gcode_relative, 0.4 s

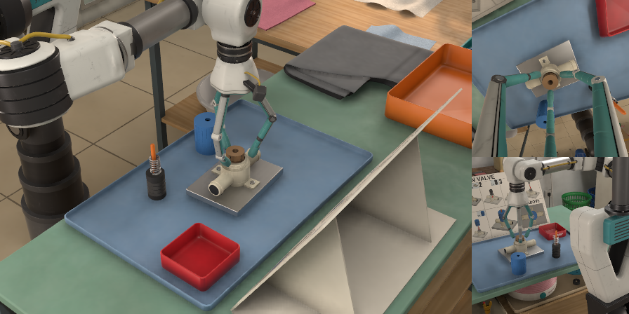R 507 31 82, 0 0 -100, -83 -56 0, 47, tips 0 -30 199, 26 15 200, -26 15 199. Camera 1081 -842 843, -44 67 -59, 84 54 -1

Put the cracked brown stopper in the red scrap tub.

G91 G1 X0.0 Y0.0 Z0.0 A0.0 B0.0 C0.0 S30.1
M100 (thumb) 0.0 7.1 0.0
M100 (index) -5.4 -3.1 0.0
M100 (middle) 5.5 -2.9 -0.1
